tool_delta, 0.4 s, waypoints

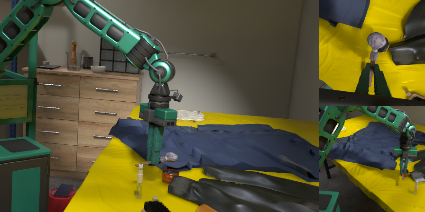R 10 393 1263, -3 100 -2, 62 0 -79, 11. Camera 1220, 1 17 98, 100 -8 0

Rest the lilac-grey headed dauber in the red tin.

R492515528500500500495
